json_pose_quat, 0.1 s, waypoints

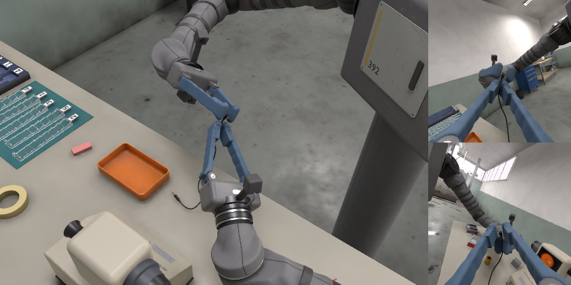R 440 -41 266, -17 98 12, 82 7 56, 12. L 460 -26 238, -21 -94 26, -89 8 -44, 0. Camera 662 504 781, -24 -66 -71, -94 35 -1
{"right": {"position": [0.440, -0.041, 0.266], "rotation": [0.403, -0.259, -0.611, -0.630], "gripper": 0.012}, "left": {"position": [0.460, -0.026, 0.238], "rotation": [0.484, 0.258, -0.552, 0.628], "gripper": 0.000}}

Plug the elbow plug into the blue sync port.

{"right": {"rotation": [0.400, -0.264, -0.612, -0.629], "gripper": 0.009}}
